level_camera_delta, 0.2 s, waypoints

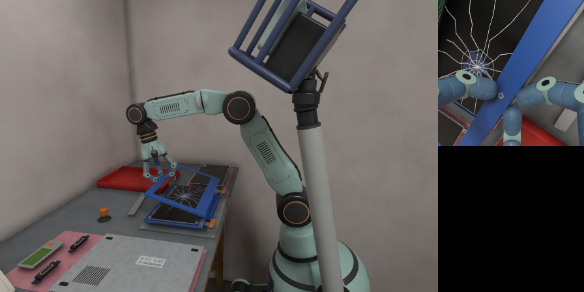R -202 347 813, 28 96 -4, -94 28 18, 18, tips 0 -23 134, 11 8 130, -11 8 130. Base. Camera 435, 0 26 97, 100 -2 0

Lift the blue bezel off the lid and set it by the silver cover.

R504477499499500497485t500506496i499498500m501498500 B500500500
